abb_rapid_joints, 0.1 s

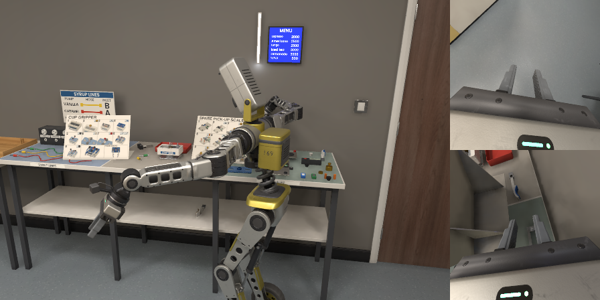R joints 73 112 -72 65 -47 72 -63, 292 -694 1073, 68 15 -72, 21 -98 0, 32. L joints 77 105 -83 61 -81 48 -4, 282 816 1009, 47 41 -78, 67 -75 1, 34. Torso joints 415. Base. Camera -529 1560 1591, 40 -87 -29, -91 -42 1
T_ROB_R: MoveAbsJ [72.6,111.6,-72.2,64.9,-46.8,71.6,-62.9], vmax, fine, tool0;
T_ROB_R: g_MoveTo 32.2;
T_ROB_L: MoveAbsJ [76.5,105.4,-82.7,61.0,-81.4,47.9,-3.6], vmax, fine, tool0;
T_ROB_L: g_MoveTo 34.3;
Set_torso [415.1];
Set_base [0.0,0.0,0.0];

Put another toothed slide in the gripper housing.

T_ROB_R: MoveAbsJ [75.4,111.5,-84.2,66.3,-41.6,64.2,-68.7], vmax, fine, tool0;
T_ROB_L: MoveAbsJ [76.5,105.4,-82.7,61.0,-81.5,47.9,-3.5], vmax, fine, tool0;
Set_base [-0.2,0.0,0.0];
